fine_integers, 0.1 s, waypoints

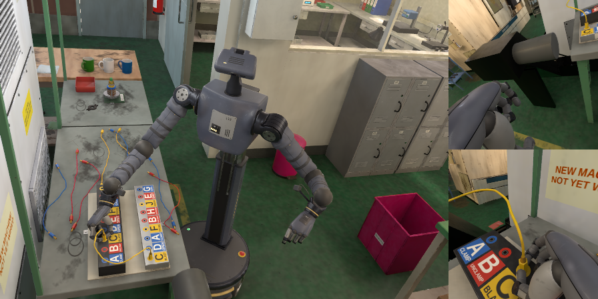R 716 -188 51, 27 55 -79, 94 -34 8, 2, tips 20 35 106, 18 58 108, 6 45 62, -10 43 56, -22 42 51. L 397 461 153, 9 -19 -98, -98 17 -13, 36, tips 15 -12 111, 15 -82 112, 6 -43 74, -10 -40 66, -21 -39 60. Base. Camera 1509 534 1237, -78 -28 -55, -42 89 14
71552,-18823,5066,-22038,-15857,-8129,217,1997,3463,10611,1827,5811,10775,603,4548,6218,-1001,4346,5578,-2206,4157,5054,39735,46124,15258,19616,-23674,3178,3553,1458,-1198,11135,1514,-8165,11185,578,-4338,7392,-1006,-4049,6580,-2147,-3921,5960,0,0,0

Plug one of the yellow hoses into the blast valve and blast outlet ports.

71539,-18826,5252,-22227,-16034,-7877,707,2008,3078,10609,1826,6147,10779,604,4546,6226,-1040,4365,5563,-2172,4206,5049,39773,46103,15319,19616,-23677,3159,3526,1452,-1192,11135,1469,-8205,11201,576,-4339,7402,-1009,-4052,6597,-2118,-3923,5961,-13,0,-3
